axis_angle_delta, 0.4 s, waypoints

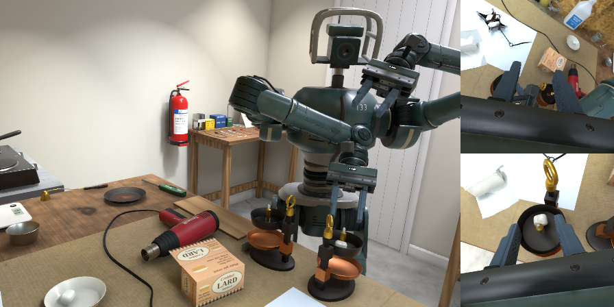R 461 -41 1075, 67 -20 -72, -27 -96 1, 48. L 439 -19 1323, 56 -56 -61, -53 -81 25, 45. Base. Camera 1201 -262 1394, -97 -7 -25, -8 100 5

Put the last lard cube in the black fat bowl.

right position: 3.0 -10.4 8.0; rotation: -0.10 -0.15 -0.98 9.8; gripper: 5.6
left position: 0.0 0.0 0.0
base: 0.0 0.0 0.0
